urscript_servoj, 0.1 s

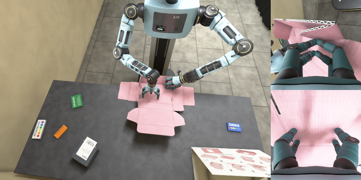R joints 33 20 -56 96 31 -94 -36, 444 -66 769, 13 0 -99, -1 100 0, 96, tips 19 -56 131, 19 56 131, -19 56 131, -19 -56 131. L joints 76 49 -119 112 96 -21 -43, 361 48 788, 1 -67 -74, -1 74 -67, 0, tips 18 6 127, 19 -3 125, -19 -6 127, -19 3 126. Torso joints 691. Base. Camera 961 -89 1807, -47 -8 -88, -12 99 -3
servoj([0.5677, 0.3415, -0.9754, 1.6740, 0.5485, -1.6430, -0.6332]) # right
rq_move(36) # right
set_thumb([0.019, -0.056, 0.131]) # right
set_index([0.019, 0.056, 0.131]) # right
set_middle([-0.019, 0.056, 0.131]) # right
set_ring([-0.019, -0.056, 0.131]) # right
servoj([1.3335, 0.8637, -2.0711, 1.9596, 1.6737, -0.3688, -0.7535]) # left
rq_move(255) # left
set_thumb([0.018, 0.006, 0.127]) # left
set_index([0.019, -0.003, 0.125]) # left
set_middle([-0.019, -0.006, 0.127]) # left
set_ring([-0.019, 0.003, 0.126]) # left
set_torso([0.691])
set_base([0.000, 0.000, 0.0000])

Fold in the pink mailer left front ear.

servoj([0.5590, 0.3376, -0.9911, 1.6588, 0.5241, -1.6259, -0.6207]) # right
rq_move(34) # right
set_middle([-0.019, 0.057, 0.131]) # right
servoj([1.3345, 0.8527, -2.0819, 1.9652, 1.6403, -0.3561, -0.7145]) # left
rq_move(254) # left
set_thumb([0.018, -0.021, 0.109]) # left
set_index([0.019, 0.030, 0.097]) # left
set_middle([-0.019, 0.031, 0.095]) # left
set_ring([-0.019, -0.034, 0.094]) # left
set_base([0.000, 0.000, 0.0001])
